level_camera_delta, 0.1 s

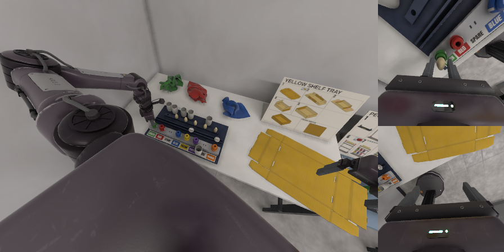R 449 400 50, 0 100 0, 72 0 -69, 110. L -227 644 452, 0 100 0, 29 0 -96, 31. Base. Head 44 57. Camera 1540, 0 84 54, 100 0 0

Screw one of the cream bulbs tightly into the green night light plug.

R500500500500500500500 L500500499500443500500 B500500500 E499500
